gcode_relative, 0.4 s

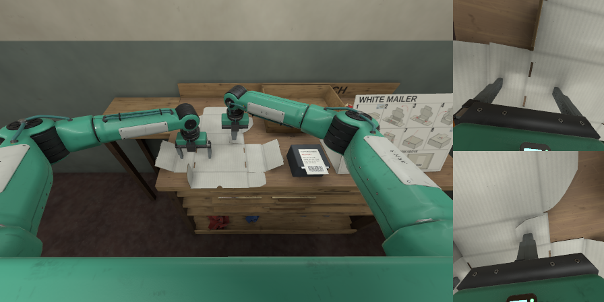R 682 -36 22, 0 0 -100, 1 -100 0, 0. L 579 131 15, 0 0 -100, 1 -100 0, 109. Base. Head 0 50. Camera 129 0 590, 64 0 -77, 0 -100 0

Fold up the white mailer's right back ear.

T1 G91 G1 X-3.5 Y-48.5 Z34.0
T2 G91 G1 X0.0 Y0.0 Z0.0 A0.0 B0.0 C0.0 S109.6
